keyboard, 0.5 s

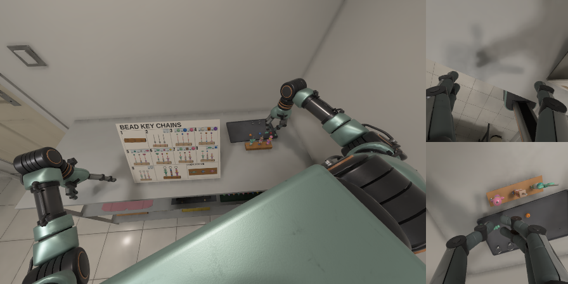R 317 570 497, 0 100 0, -99 0 17, 9, tips 0 -14 146, 12 13 147, -12 12 147. L -512 609 198, 0 100 0, 90 0 44, 126, tips 0 75 145, 12 -74 147, -12 -74 147. Base. Camera 1486, 0 81 58, 100 0 0

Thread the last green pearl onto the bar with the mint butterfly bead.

R> d31 f19 w18 e47
